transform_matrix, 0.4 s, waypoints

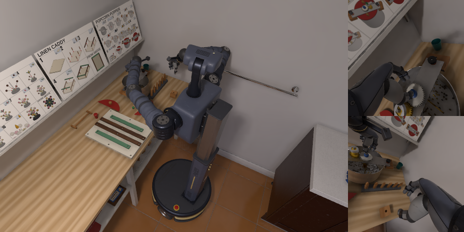R 410 -316 1123, 0 1 -100, 89 -46 0, 45, tips 15 17 124, 24 77 125, 6 77 125, -10 40 66, -21 39 59. L 682 -171 1028, 1 -3 -100, -95 31 -2, 32, tips 15 -23 124, 24 -70 126, 6 -70 125, -10 -40 66, -21 -39 60. Base. Camera -334 761 2090, 36 -56 -75, -79 -60 7
right matrix: 0.459 0.889 0.000 0.410 0.889 -0.459 0.007 -0.316 0.006 -0.003 -1.000 1.123; gripper: 0.045; thumb: 0.015 0.017 0.124; index: 0.024 0.077 0.125; middle: 0.006 0.077 0.125; ring: -0.010 0.040 0.066; little: -0.021 0.039 0.059
left matrix: -0.307 -0.951 0.013 0.682 -0.951 0.307 -0.032 -0.171 0.027 -0.022 -0.999 1.028; gripper: 0.032; thumb: 0.015 -0.023 0.124; index: 0.024 -0.070 0.126; middle: 0.006 -0.070 0.125; ring: -0.010 -0.040 0.066; little: -0.021 -0.039 0.060
base: 0.000 0.000 0.000

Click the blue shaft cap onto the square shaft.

right matrix: 0.458 0.889 0.000 0.410 0.889 -0.458 0.007 -0.315 0.006 -0.003 -1.000 1.123; index: 0.024 0.076 0.125; middle: 0.006 0.076 0.125
left matrix: -0.301 -0.954 0.008 0.684 -0.953 0.300 -0.037 -0.169 0.033 -0.018 -0.999 1.017; middle: 0.006 -0.070 0.126
